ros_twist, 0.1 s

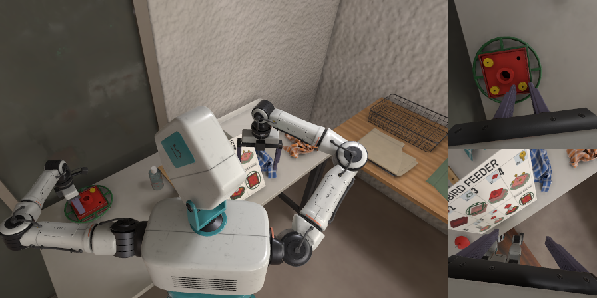R 413 -151 299, 0 0 -100, 0 -100 0, 128. L 337 608 64, 1 0 -100, -73 -68 0, 35. Base. Camera -359 -70 1120, 72 4 -69, 6 -100 0

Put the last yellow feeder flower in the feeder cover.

right_twist: {linear: {x: 0.000, y: 0.000, z: 0.000}, angular: {x: 0.00, y: 0.00, z: 0.00}}
right_gripper: {position: 0.128}
left_twist: {linear: {x: 0.104, y: -0.065, z: 0.071}, angular: {x: 0.00, y: 0.00, z: 0.00}}
left_gripper: {position: 0.035}
cmd_vel: {linear: {x: 0.000, y: 0.000}, angular: {z: 0.00}}
